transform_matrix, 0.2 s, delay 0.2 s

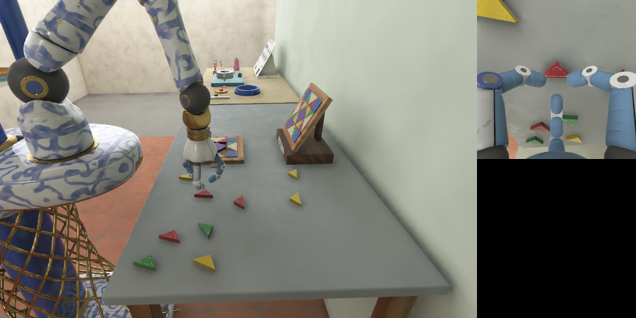R 406 15 43, 0 0 -100, 80 -60 0, 30, tips 0 -23 132, 20 12 132, -20 12 133. Base. Camera 504 -609 470, 1 87 -49, 100 -1 -1
matrix: 0.605 0.797 -0.001 0.406 0.797 -0.605 0.000 0.015 0.000 -0.001 -1.000 0.043; gripper: 0.030; thumb: 0.000 -0.023 0.132; index: 0.020 0.012 0.132; middle: -0.020 0.012 0.133
base: 0.000 0.000 0.000

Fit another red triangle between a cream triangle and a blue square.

matrix: 0.597 0.802 -0.001 0.406 0.802 -0.597 0.000 0.015 -0.001 -0.001 -1.000 0.015; gripper: 0.031; index: 0.021 0.012 0.132
